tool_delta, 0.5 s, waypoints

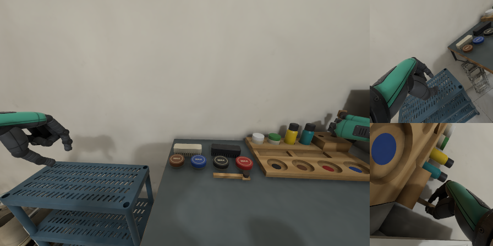R 576 242 471, 49 22 84, -86 1 50, 1, tips 15 35 125, 16 58 125, 7 44 65, -10 43 58, -21 41 53. L -293 182 259, 17 96 21, -26 25 -93, 14, tips 15 -26 124, 15 -68 125, 6 -43 74, -10 -40 66, -21 -39 60. Base. Head 6 10. Camera 341, -1 40 92, 100 3 0

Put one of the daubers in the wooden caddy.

R504500499500500500499t501506498i501494499m500500500r500500500l500500500 L500500500t500500500i500500500m500500500r500500500l500500500
